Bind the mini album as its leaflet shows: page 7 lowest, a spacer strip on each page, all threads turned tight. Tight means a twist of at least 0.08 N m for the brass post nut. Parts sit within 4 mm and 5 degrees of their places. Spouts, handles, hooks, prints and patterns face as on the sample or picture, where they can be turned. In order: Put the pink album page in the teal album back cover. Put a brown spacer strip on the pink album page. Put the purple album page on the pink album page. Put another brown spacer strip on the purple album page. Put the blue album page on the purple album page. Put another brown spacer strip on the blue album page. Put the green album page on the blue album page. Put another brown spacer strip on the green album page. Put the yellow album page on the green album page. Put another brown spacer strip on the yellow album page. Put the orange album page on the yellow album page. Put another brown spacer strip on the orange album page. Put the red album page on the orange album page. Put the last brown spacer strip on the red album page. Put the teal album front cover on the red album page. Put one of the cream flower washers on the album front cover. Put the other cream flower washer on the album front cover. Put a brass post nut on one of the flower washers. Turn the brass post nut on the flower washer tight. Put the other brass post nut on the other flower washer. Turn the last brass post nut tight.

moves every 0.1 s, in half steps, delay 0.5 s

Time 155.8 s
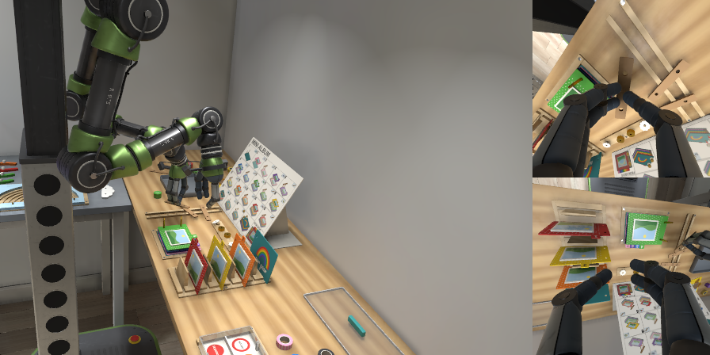C523 R476643548491597524447475581025t500478646i512520647m488521647e408605495 L445680611500599486537513592002t500511644i512492646m488492646e356605622

L513492484492454503500
L514492482494454504500
L514492482495456502500
L513494484495458502500
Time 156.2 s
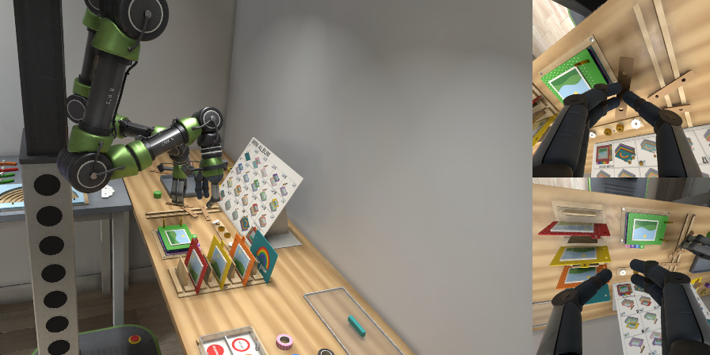C523 R476643548491597524447475581025t500478646i512520647m488521647e408605495 L447678608502599483510517598002t500511644i512492646m488492646e362607621

L512500488497464503500
L508510490502474505500
L505514493505486504500
hold
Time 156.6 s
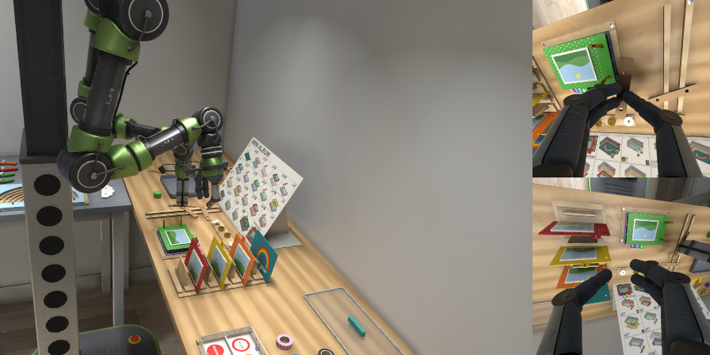C523 R476643548491597524447475581025t500478646i512520647m488521647e408605495 L450677605506598480483521596002t500511644i512492646m488492646e367608620

hold
hold
L498500499
hold
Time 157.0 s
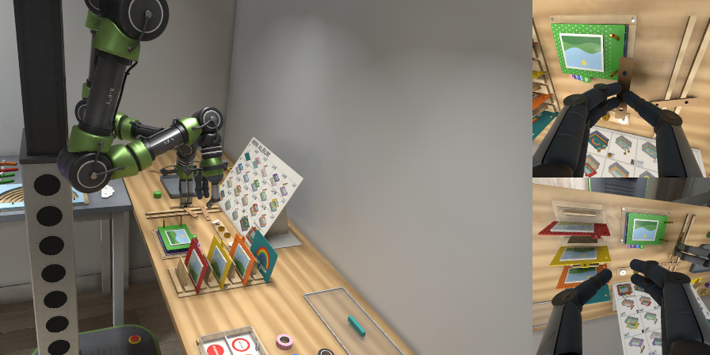C523 R476643548491597524447475581025t500478646i512520647m488521647e408605495 L452677603508598480462522590002t500511644i512492646m488492646e371609619

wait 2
L488502486502500501500
L477504471
L467506460
L463506454502500501500
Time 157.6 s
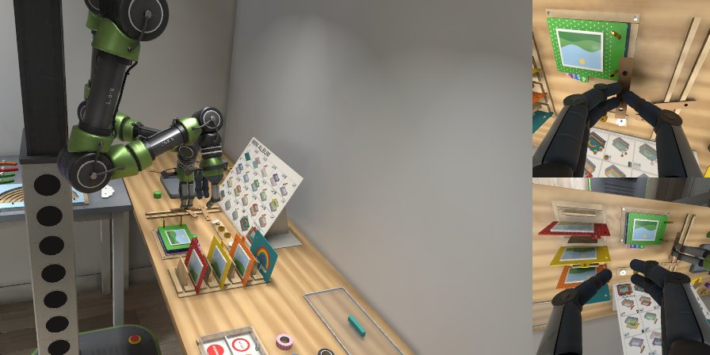C523 R476643548491597524447475581025t500478646i512520647m488521647e408605495 L453679602508598482459520589002t500511644i512492646m488492646e373609619

L466506458
L471506464502500501500
L481510477504500502500
L492514488506500502500
L498520495507500503500
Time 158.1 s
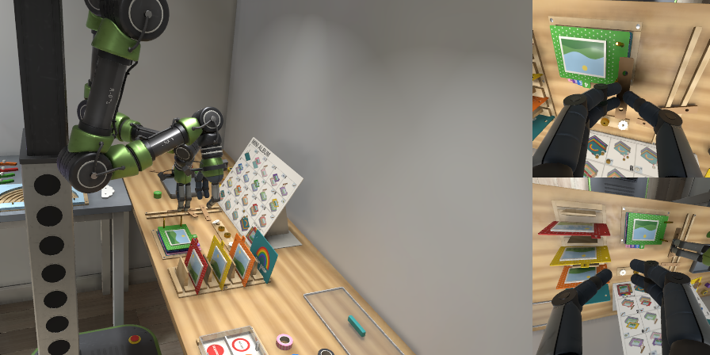C523 R476643548491597524447475581025t500478646i512520647m488521647e408605495 L450679599508598483459518589002t500511644i512492646m488492646e372609620

L500524496510500506500
L500534496514500508500
L500544496518500508500
L502544496518500508500t500495498i500503498m500503498
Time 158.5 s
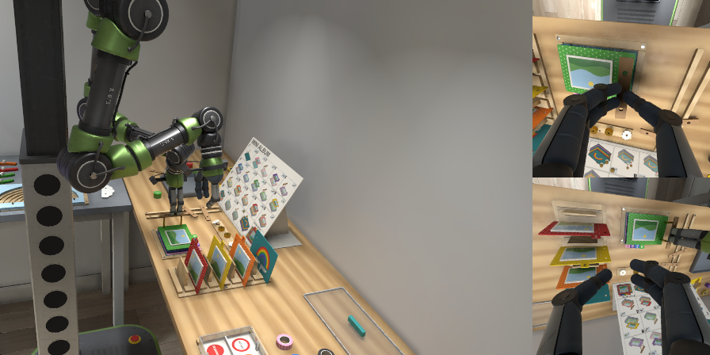C523 R476643548491597524447475581025t500478646i512520647m488520647e408605495 L445680592507599485459517590002t500511644i512492646m488492646e372609622

L502536496515500506500t500501500i500497500m500498500
L501522498t500505501i500494501m500494500
L498510499504500502500t500506501i500493501m500493501
Li500495501
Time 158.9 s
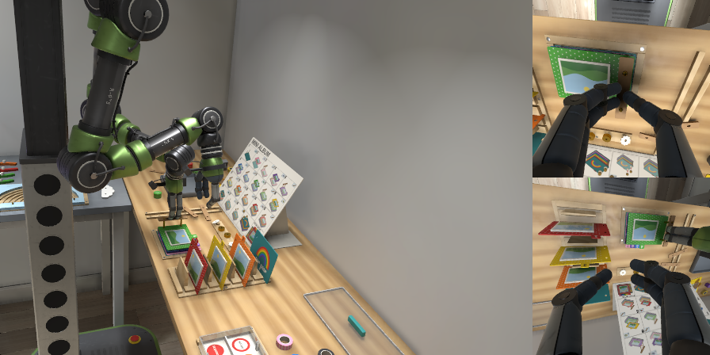C523 R476643548491597524447475581025t500478646i512520647m488520647e408605495 L445685592504599491459510591002t500511644i512492646m488492646e375610621

hold
Lm500499500
Lt500499500
L500494500498500499500t500499500
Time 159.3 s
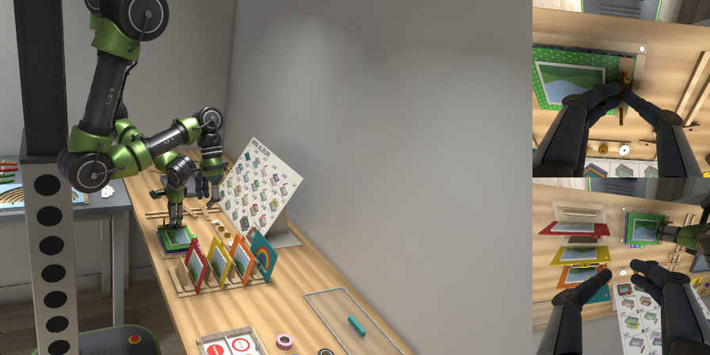C523 R476643548491597524447475581025t500478646i512520647m488520647e408605495 L445691591500600500459500591005t500512644i512490646m488490646e381610618

L499484502494500498500
L497470503487500495500
L496452505480500492500
L498440506475502487500
L501434503472506484500
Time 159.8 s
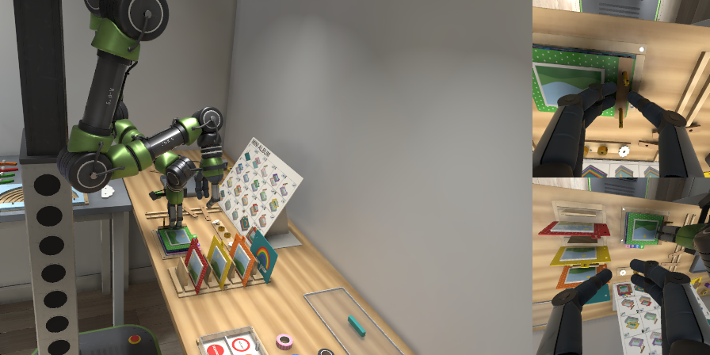C523 R476643548491597524447475581025t500478646i512520647m488520647e408605495 L445692591500600500459500591015t500517645i512485647m488485647e382610617

L506446496474514478500t500499500i500501500m500501500
L516468487480524476500t500496499i500504499m500504499
L526490480486532472500t500499500i500501500m500501500
L532500476488536471500t500496499i500504499m500504499
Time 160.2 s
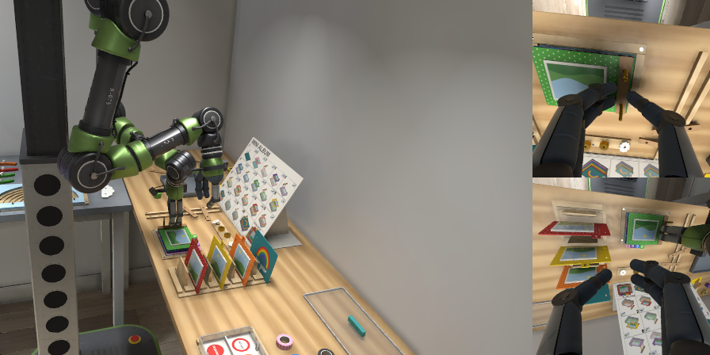C523 R476643548491597524447475581025t500478646i512520647m488520647e408605495 L445687591503600494459507591014t500516645i512485647m488485647e378610620

L532504474491538470500t500499500i500501500m500502500
L532504474491538470500t500497499i500502499m500502499
L530504476491538470500t500501501i500499501m500499501
L529504477488538471500t500498499i500502499m500502499
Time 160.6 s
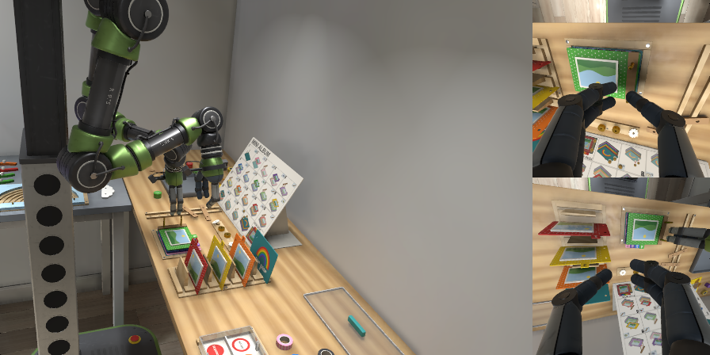C523 R476643548491597524447475581025t500478646i512520647m488521647e408605495 L446678591512597478467524591012t500515645i512486647m488486646e368608623

L530504476488538471500t500494498i500505499m500505499
L532506474489538469500t500501500i500499500m500499500
L532506474491538470500t500499500i500501500m500501500
L532506476491538470500t500504502i500498501m500497501
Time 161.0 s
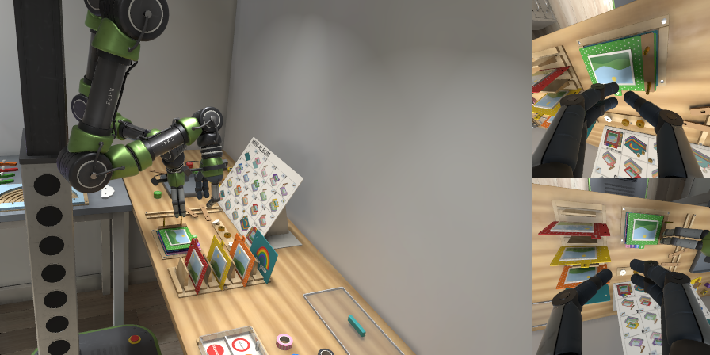C523 R476643548491597524447475581025t500478646i512520647m488520647e408605495 L452678586522592469492534594007t500512645i512488646m488489646e365607625

L532504476489538469500i500499501
L532504476489538469500
L532504476489538469500
L534504475488538471500
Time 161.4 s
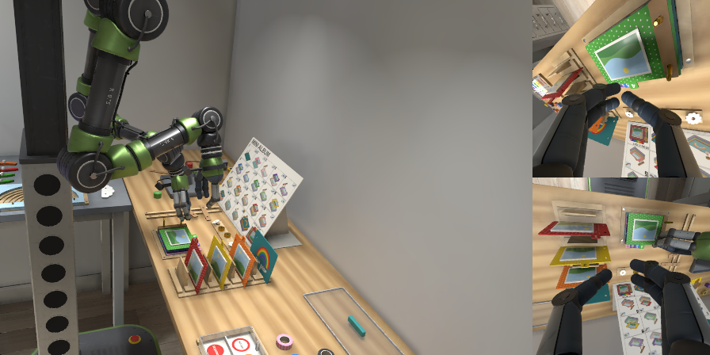C523 R476643548491597524447475581025t500478646i512520647m488521647e408605495 L458679582529586457519539590001t500509644i512491645m488491645e362607626

L534506475488538471500
L533506477490538472500
L533506477491538470500
L533504477489538469500
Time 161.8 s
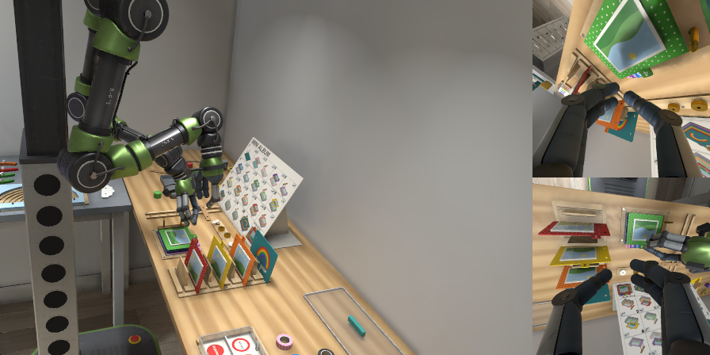C523 R476643548491597524447475581025t500478646i512520647m488520647e408605495 L464680577532576443549538578007t500512645i512489647m488489646e361607625

L536508471490534472500
L538516460491530475500
L533522451495524481500
L526526448496514488500
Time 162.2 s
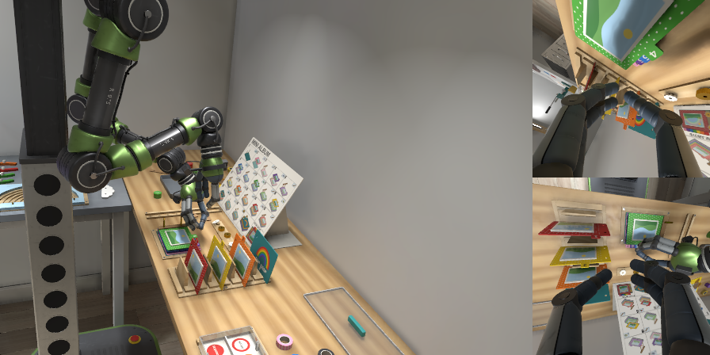C523 R476643548491597524447475581025t500478646i512520647m488520647e408605495 L469681573529568433568534564007t500513645i512489647m488489646e363607622

L515520459
L506512474
hold
hold
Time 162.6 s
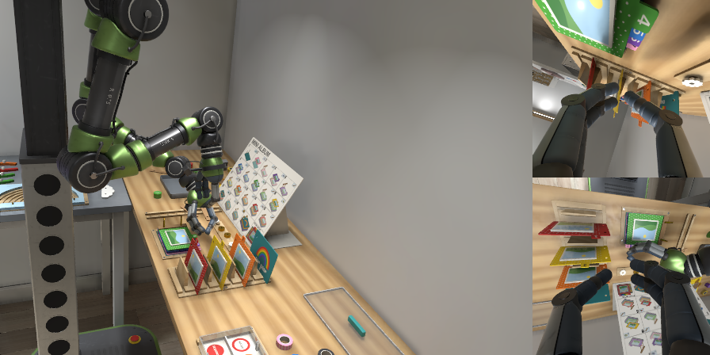C523 R476643548491597524447475581025t500478646i512520647m488521647e408605495 L475682567525559423585525547007t500513645i512489647m488488646e370609619

hold
hold
hold
L504504486
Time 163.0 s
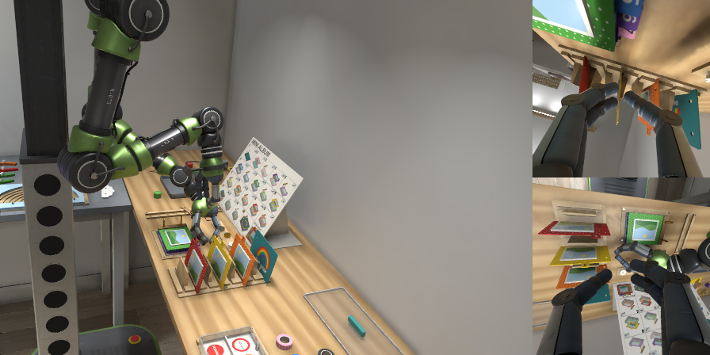C523 R476643548491597524447475581025t500478646i512520647m488520647e408605495 L479686560523557421589521541007t500513645i512489647m488488646e377610618

L509508473
L513512464
L512510466
L511510468
L509508473
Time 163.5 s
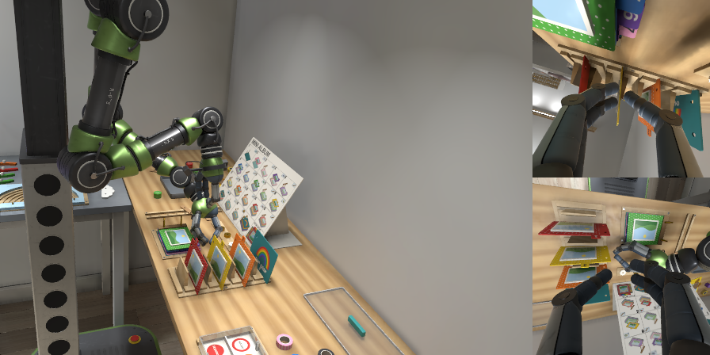C523 R476643548491597524447475581025t500478646i512520647m488520647e408605495 L479686560523557421589521541007t500513645i512489647m488488646e377610618

L506506481
hold
L499500497
Lt500496500i500504500m500503500
